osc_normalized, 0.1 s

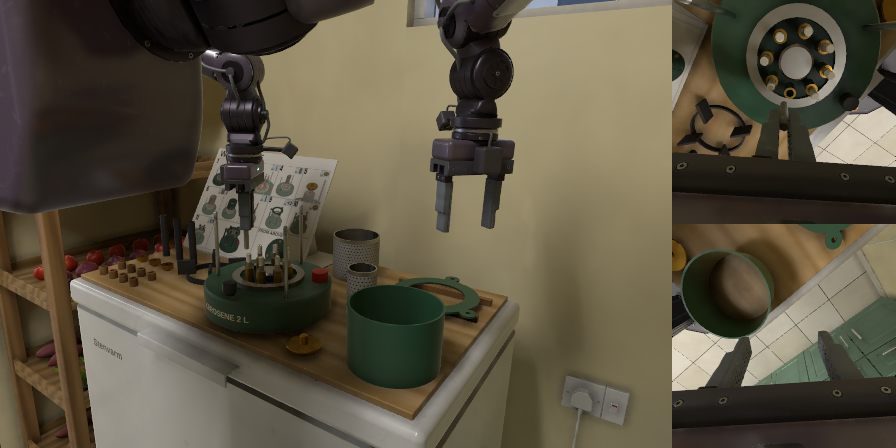R 456 -326 242, 0 0 -100, 74 -68 0, 69. L 471 95 180, 0 0 -100, -93 -38 0, 9. Base. Camera -220 -451 407, 86 44 -25, 46 -89 2

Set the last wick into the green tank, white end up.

[0.000, 0.000, 0.000, 0.000, 0.000, 0.000, -0.26, -0.003, -0.009, -0.041, 0.000, 0.000, 0.000, 0.86, 0.000, 0.000, 0.000]
